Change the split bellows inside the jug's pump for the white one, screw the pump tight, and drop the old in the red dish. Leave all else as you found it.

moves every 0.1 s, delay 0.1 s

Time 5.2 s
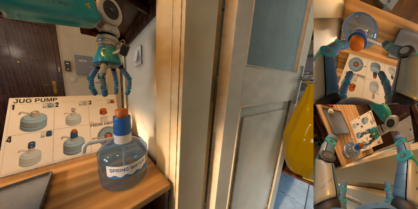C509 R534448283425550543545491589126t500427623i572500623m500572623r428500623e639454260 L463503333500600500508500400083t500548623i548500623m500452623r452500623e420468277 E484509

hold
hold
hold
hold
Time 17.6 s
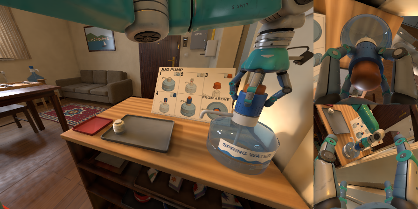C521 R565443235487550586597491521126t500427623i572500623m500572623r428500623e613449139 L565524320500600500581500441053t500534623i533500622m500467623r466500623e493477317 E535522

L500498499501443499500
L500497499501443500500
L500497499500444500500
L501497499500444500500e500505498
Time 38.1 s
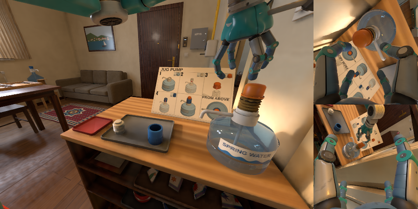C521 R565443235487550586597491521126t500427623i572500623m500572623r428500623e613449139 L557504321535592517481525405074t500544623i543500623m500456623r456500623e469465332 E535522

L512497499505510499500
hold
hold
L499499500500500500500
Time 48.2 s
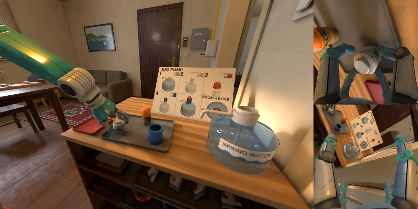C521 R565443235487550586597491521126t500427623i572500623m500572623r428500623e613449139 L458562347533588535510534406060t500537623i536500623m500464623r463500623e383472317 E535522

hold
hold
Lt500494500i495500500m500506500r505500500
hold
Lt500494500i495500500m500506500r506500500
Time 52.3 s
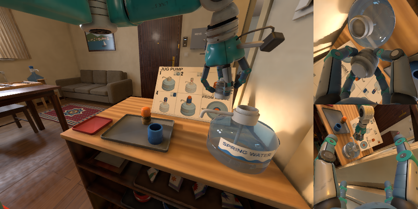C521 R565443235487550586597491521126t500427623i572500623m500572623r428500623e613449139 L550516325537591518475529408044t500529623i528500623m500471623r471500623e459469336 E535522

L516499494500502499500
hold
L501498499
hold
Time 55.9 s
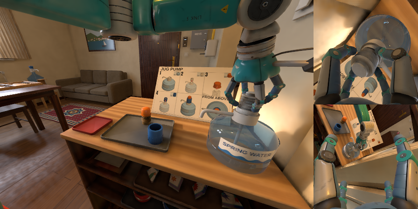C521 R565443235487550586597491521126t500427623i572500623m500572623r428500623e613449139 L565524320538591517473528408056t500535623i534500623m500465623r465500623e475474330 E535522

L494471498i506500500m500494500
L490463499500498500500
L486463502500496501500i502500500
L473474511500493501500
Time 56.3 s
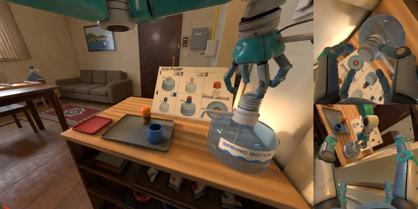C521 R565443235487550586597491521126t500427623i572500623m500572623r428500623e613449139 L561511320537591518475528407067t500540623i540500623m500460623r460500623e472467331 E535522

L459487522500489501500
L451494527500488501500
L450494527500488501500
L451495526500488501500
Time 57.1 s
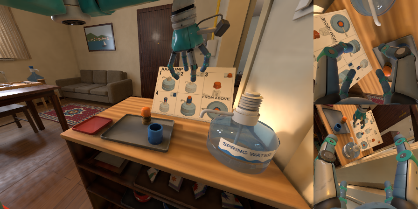C521 R565443235487550586597491521126t500427623i572500623m500572623r428500623e613449139 L520508342528591530508529405067t500540623i540500623m500460623r460500623e434464338 E535522

L455517525501488500500e459501495
L457523524501488500500
L458528522501488500500
L460532521502488499500
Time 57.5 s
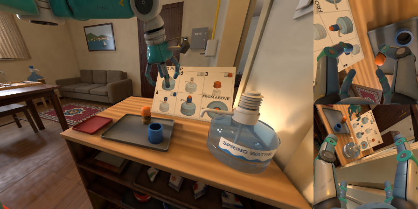C521 R565442235487550586597491521126t500427623i572500623m500572623r428500623e613448139 L504516351523591535523530407067t500540623i540500623m500460623r460500623e421464336 E535522

L463535520502488499500
L466537518501488499500
L469536516502489499500
L476529513502492499500
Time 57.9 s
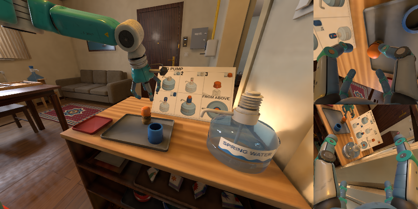C521 R565442235487550586597491521126t500427623i572500623m500572623r428500623e613448139 L486534360517589542541532415067t500540623i540500623m500460623r460500623e407471332 E535522

L483519508501494499500
L492508504
hold
L500499500
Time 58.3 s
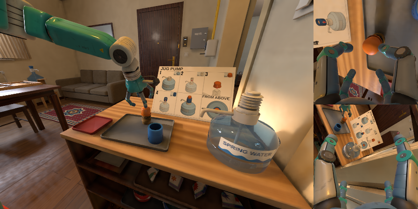C521 R565442235487550586597491521126t500427623i572500623m500572623r428500623e613448139 L482540363516589543546532417067t500540623i540500623m500460623r460500623e404473331 E535522

hold
L501499500t500496500i496500500m500504500r504500500
L506505502t500497499m500505499
L510513503t500493498i490500498m500510498r510500498
L509519503t500499500i499500500m500502500r502500500
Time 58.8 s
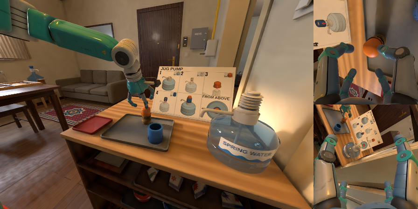C521 R565442235487550586597491521126t500427623i572500623m500572623r428500623e613448139 L484543364516589543546532417058t500536622i536500623m500465622r464500623e407475333 E535522

L505520502t500496500i495500499m500505499r506500499
L502518500t500501501i502500501m500498501r498500501
L501515499
L500508500m500497501
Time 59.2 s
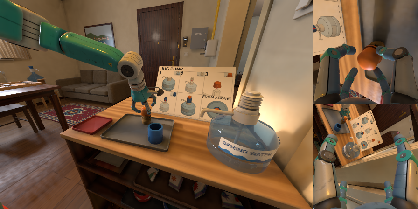C521 R565442235487550586597491521126t500427623i572500623m500572623r428500623e613448139 L486551364515589543546532417055t500535623i534500622m500467622r467500623e409479333 E535522

hold
Lr499500500
L499498499
Lt500496500i496500500m500504500r504500500
Lt500495500i495500500m500505500r505500500
Lt500495500m500505500r505500500
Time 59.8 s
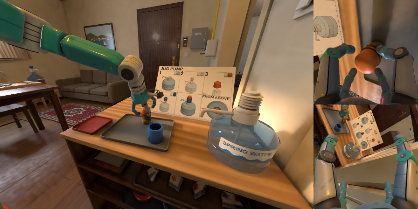C521 R565442235487550586597491521126t500427623i572500623m500572623r428500623e613448139 L486552365516589543546532417054t500534623i534500623m500466623r466500623e410481333 E535522

Lt500495500i495500500m500505500r505500500
Lt500495500i496500500m500505500r505500500
Lt500495500i495500500m500505500r505500500
Lt500495500i495500500m500505500r502500500
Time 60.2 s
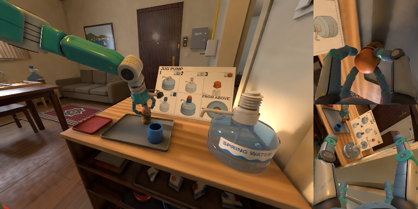C521 R565442235487550586597491521126t500427623i572500623m500572623r428500623e613448139 L486552365516589543546532417043t500528623i529500623m500471623r471500623e410481333 E535522

Lt500498499i497500499m500503499r504500499
Lt500495498i492500497m500508497r510500497
L500499500t500492497i489500496m500512495r514500495
Lt500493498i491500497m500510497r512500496
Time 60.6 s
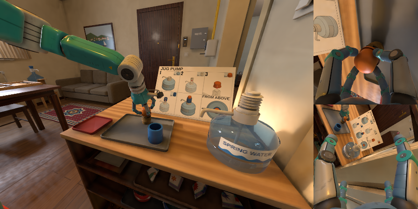C521 R565442235487550586597491521126t500427623i572500623m500572623r428500623e613448139 L486552364516589543546532417041t500527623i528500623m500473623r472500624e410481333 E535522

L500498500t500492497i490500497m500511496r513500495
L500497500i489500496m500512496r514500495
L500495500t500491496i488500496r515500494
L500492499t500491497m500513496r512500496
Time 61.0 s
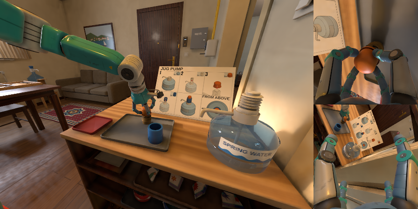C521 R565442235487550586597491521126t500427623i572500623m500572623r428500623e613448139 L486552365515589543546532417040t500526623i527500622m500473623r474500623e410481333 E535522

L500490499
L500488500
L500484500
L499481500e498488499
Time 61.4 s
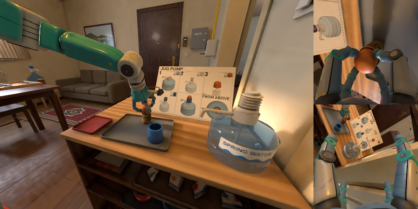C521 R565442235487550586597491521126t500427623i572500623m500572623r428500623e613448139 L486548364516589543546532417039t500526623i527500622m500473623r474500623e409478333 E535522

L499486500e498490499
L500493500
hold
hold
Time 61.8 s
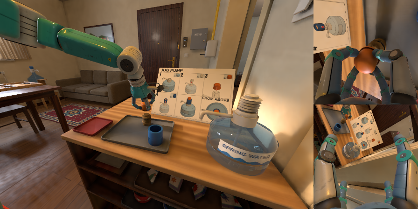C521 R565444235487550586597490521126t500427623i572500623m500572623r428500623e613450139 L486546365516589543546532417039t500526623i527500622m500473623r474500623e409478333 E535522

L507486495500503501500
L515472490499507501500
L523461487498510502500
L527457485498512502500
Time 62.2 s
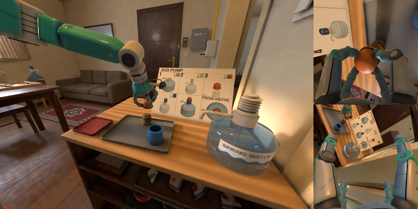C521 R565444235487550586597491521126t500427623i572500623m500572623r428500623e613450139 L490539362517589541540532414039t500526623i527500622m500473623r474500623e411474334 E535522

L531456482498513502500
L534458480498513502500
L537462478498513502500
L539467477498513501500
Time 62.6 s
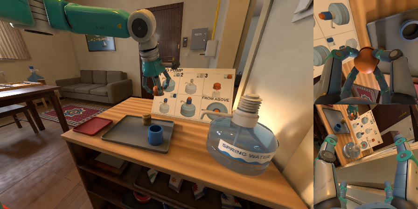C521 R565444235487550586597491521126t500427623i572500623m500572623r428500623e613450139 L504521354522591535521530407039t500526623i527500622m500474623r474500623e422468337 E535522

L541472475498513501500
L543476474499513501500
L545482473499513500500e542493501
L547487472499513500500e545494498
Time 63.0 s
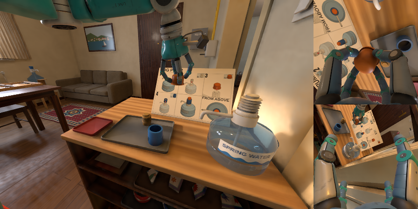C521 R565444235487550586597490521126t500427623i572500623m500572623r428500623e613449139 L522510343526592528502529404039t500526623i527500622m500474623r474500623e439465338 E535522

L547493471499513500500
L547498471499513500500
L546499472500513499500
L544500473500512499500
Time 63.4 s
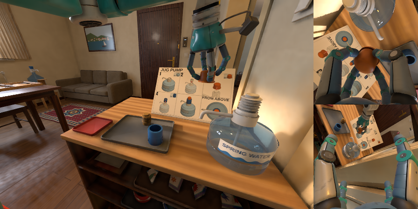C521 R565444235487550586597491521126t500427623i572500623m500572623r428500623e613449139 L540508332530593522486527405039t500526623i527500622m500474623r474500623e454465337 E535522

L534500479500510499500
L523500486500507499500
L510499493
hold
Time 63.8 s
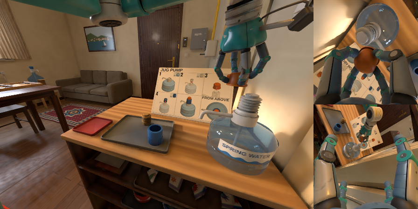C521 R565444235487550586597491521126t500427623i572500623m500572623r428500623e613450139 L556509323534593517472527408039t500526623i527500622m500474623r474500623e468466333 E535522

hold
hold
L508500497
L517502493
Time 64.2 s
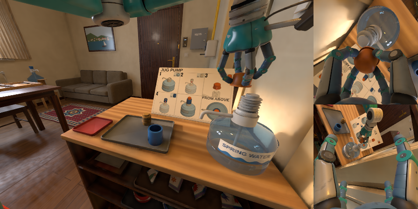C521 R565444235487550586597491521126t500427623i572500623m500572623r428500623e613450139 L557509323534592517472527408039t500526623i527500622m500474623r474500623e470466332 E535522

L519503492501500500500
L516504493
L510506496
L505507498
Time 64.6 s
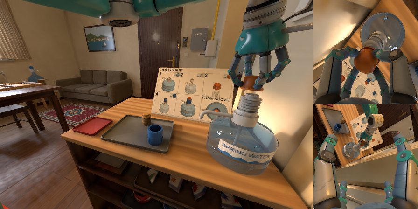C521 R565444235487550586597491521126t500427623i572500623m500572623r428500623e613450139 L564511320534592517472528408039t500526623i527500622m500474623r474500623e476467329 E535522

L501505499
hold
hold
hold
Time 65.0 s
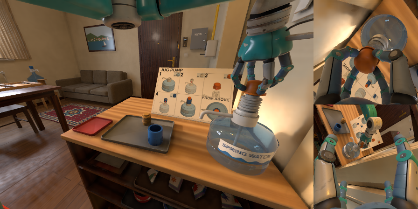C521 R565444235487550586597491521126t500427623i572500623m500572623r428500623e613450139 L565514320534592517472528408039t500526623i527500622m500474623r474500623e477468329 E535522

L499498499
L498499499
L498500499
L499501499
L500502499
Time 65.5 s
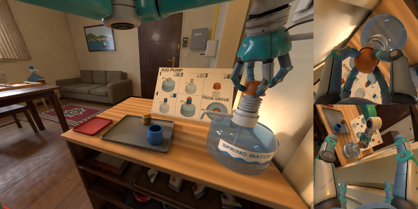C521 R565444235487550586597491521126t500427623i572500623m500572623r428500623e613450139 L565514320534592517472528408039t500526623i527500622m500474623r474500623e476468329 E535522

L500503499
L499503500
L499503500
hold
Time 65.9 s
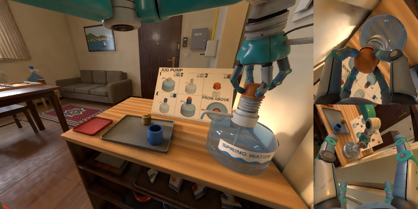C521 R565444235487550586597491521126t500427623i572500623m500572623r428500623e613450139 L565516320534592517472528408039t500526623i527500622m500474623r474500623e476470329 E535522

L500499499
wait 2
Lt500493497i492501497m500510496r509501497
Lt500498499i497500499m500503499r503500499
L500497499t500501500i501500500m500499500r499500500
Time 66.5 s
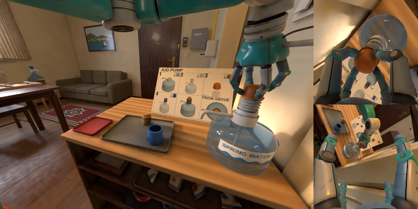C521 R565444235487550586597491521126t500427623i572500623m500572623r428500623e613450139 L565516320534592517472528408040t500527623i527500622m500473623r473500623e476470329 E535522

Lt500502500i502500500m500498500r498500500
L500496500t500503500i503500500m500497500r497500500
L499494500t500504500i504500500m500496500r496500500
L496484498t500512500i512500500m500488500r488500500
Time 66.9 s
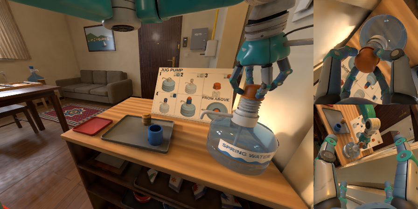C521 R565444235487550586597491521126t500427623i572500623m500572623r428500623e613450139 L565516320534592517472528408045t500529623i530500622m500471623r471500623e477469329 E535522

L491473497499499500500t500516500i517500500m500483500r483500500
L483468500495489500500i514500500m500486500
L474470504491477500500t500508500
L461479509487467500500
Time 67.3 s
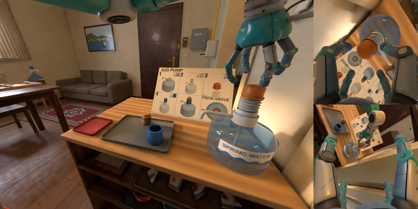C521 R565444235487550586597491521126t500427623i572500623m500572623r428500623e613450139 L558504320532593516488521403077t500545623i545500623m500455623r455500623e472463331 E535522

L452488512486462500500
L447494514486460500500
L446499514486460500500i500500501
L448508513487459501500
